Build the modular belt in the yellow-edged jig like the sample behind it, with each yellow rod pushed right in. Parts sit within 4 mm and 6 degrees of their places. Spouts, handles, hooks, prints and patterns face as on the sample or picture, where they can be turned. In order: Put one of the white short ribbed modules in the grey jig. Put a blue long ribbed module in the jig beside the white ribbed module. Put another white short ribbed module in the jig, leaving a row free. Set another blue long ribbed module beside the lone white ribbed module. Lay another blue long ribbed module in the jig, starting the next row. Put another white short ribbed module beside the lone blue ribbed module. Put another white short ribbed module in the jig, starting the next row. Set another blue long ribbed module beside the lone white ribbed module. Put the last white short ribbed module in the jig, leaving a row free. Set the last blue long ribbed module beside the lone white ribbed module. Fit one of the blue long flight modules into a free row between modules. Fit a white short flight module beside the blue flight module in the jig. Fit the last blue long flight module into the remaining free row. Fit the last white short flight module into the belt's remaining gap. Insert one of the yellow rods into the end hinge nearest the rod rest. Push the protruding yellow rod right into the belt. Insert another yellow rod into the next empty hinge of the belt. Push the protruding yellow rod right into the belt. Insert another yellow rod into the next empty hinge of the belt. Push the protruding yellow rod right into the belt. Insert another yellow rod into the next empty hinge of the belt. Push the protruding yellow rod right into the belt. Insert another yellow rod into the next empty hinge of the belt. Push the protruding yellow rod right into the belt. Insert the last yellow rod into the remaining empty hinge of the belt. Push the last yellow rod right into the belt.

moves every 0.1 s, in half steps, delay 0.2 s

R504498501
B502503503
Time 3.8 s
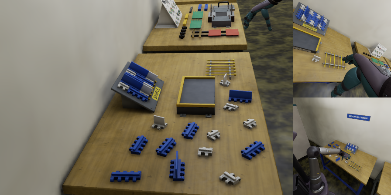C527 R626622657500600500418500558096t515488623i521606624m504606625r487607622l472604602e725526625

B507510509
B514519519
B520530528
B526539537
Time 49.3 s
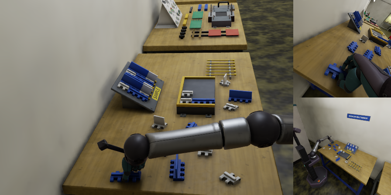C527 R466689479473596503511500599005t518533607i518561609m507544574r490541566l479539560e568633451

Rt502520487i504479485r500500497
Rt503521487i505480486m500500497l501500497
Rt502520488i504481488m500500497r500500497
Rt502519489i504482489m500500497r500500497l501500498
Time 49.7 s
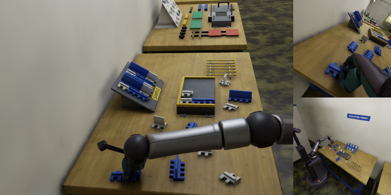C527 R466690479473596503511500599000t518536605i519558607m507544571r490540563l479540557e568634451

Rt502517489m500500497l500500498
Rt501515490i503484490m500500497r500500497l500500498
R502490502t501513491i503486491m500500497l500500498
R504478502t501512492i503487492m500500497r500501497l500501498
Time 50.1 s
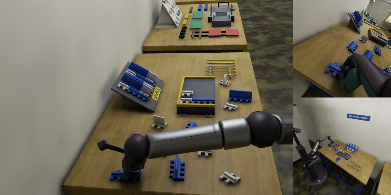C527 R466689478473596503511500599000t519536606i518558608m507544568r490540560l479540555e568633451

R507460507t501510494i502489493m500500497r500501497l500501498
R512444514t500509495i502490494l500501498
R526432534m500501498r500501498l500501498
R539430553t500508496i501491495
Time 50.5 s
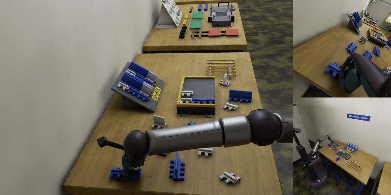C527 R466684479473596503511500599000t519536606i520558608m507544564r490541557l478541552e569631451

R556434578502502502500r500501499l500501499
R567446591t500508496i501492495r500502499
R574460600t500507496
R577472607500502500500
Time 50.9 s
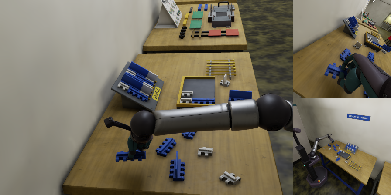C527 R475673491472596504512500599000t518536606i520557608m507545563r490542556l478542551e576616451

R579484607500502498500
R579492609
R579498609502502500500
R579498609502504500500
